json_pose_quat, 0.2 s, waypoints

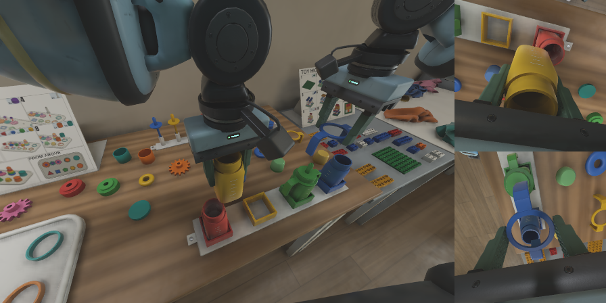R 455 -282 1090, 0 -2 -100, 96 27 0, 61. L 387 -32 1059, 0 -1 -100, -26 97 -1, 54. Base. Head -7 43. Camera 207 -10 1286, 73 -9 -68, -12 -99 0
{"right": {"position": [0.455, -0.282, 1.090], "rotation": [0.007, 0.602, 0.798, -0.005], "gripper": 0.061}, "left": {"position": [0.387, -0.032, 1.059], "rotation": [0.001, -0.130, 0.992, -0.003], "gripper": 0.054}, "base": [0.000, 0.000, 0.000], "head": [-0.122, 0.752]}

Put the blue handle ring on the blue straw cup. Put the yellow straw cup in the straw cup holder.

{"right": {"gripper": 0.057}, "left": {"gripper": 0.047}, "base": [0.003, -0.028, 0.000], "head": [-0.122, 0.753]}
